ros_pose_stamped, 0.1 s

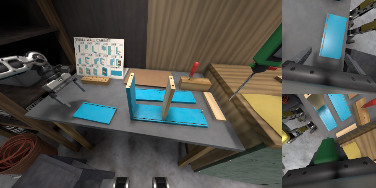R 360 -331 384, 0 0 -100, 91 -42 0, 42. L 469 343 104, -9 -41 -91, -97 23 -1, 108. Base. Head 0 44. Camera 122 0 462, 72 0 -70, 0 -100 0
right_pose: {position: {x: 0.3603, y: -0.3306, z: 0.3837}, orientation: {x: -0.843, y: -0.539, z: 0.000, w: 0.001}}
right_gripper: {position: 0.0418}
left_pose: {position: {x: 0.4694, y: 0.3429, z: 0.1042}, orientation: {x: 0.604, y: -0.766, z: 0.138, w: 0.168}}
left_gripper: {position: 0.1078}
base: {forward: 0.0000, left: 0.0000, turn_left: 0.000}
head: {pan: 0.000, tilt: 0.769}

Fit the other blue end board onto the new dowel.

right_pose: {position: {x: 0.3594, y: -0.3315, z: 0.3849}, orientation: {x: -0.843, y: -0.539, z: 0.000, w: 0.001}}
right_gripper: {position: 0.0315}
left_pose: {position: {x: 0.4707, y: 0.3420, z: 0.1038}, orientation: {x: 0.604, y: -0.767, z: 0.137, w: 0.168}}
base: {forward: -0.0035, left: -0.0003, turn_left: 0.019}
